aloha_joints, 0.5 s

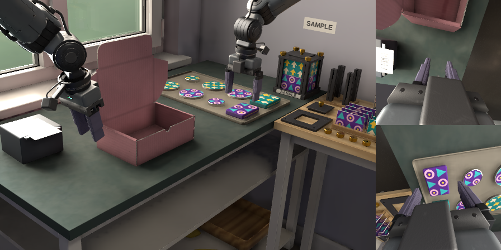R joints -37 52 -11 109 -45 -45 -11, 163 -373 826, 0 0 -100, 100 2 0, 94. L joints 12 64 -71 119 -37 -34 23, 192 222 871, 1 -26 -97, -100 -1 0, 40. Torso joints 683. Base. Camera -605 844 1330, 58 -71 -40, -76 -64 4
[0.217, 1.125, -1.244, 2.078, -0.650, -0.597, 0.409, 0.43, -0.643, 0.901, -0.187, 1.906, -0.786, -0.779, -0.188, 1.00, 0.683, 0.000, 0.000, 0.000]

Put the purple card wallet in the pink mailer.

[0.218, 1.125, -1.244, 2.078, -0.649, -0.597, 0.408, 0.43, -0.586, 0.851, -0.256, 1.769, -0.683, -0.743, -0.310, 0.94, 0.683, 0.000, 0.000, 0.000]
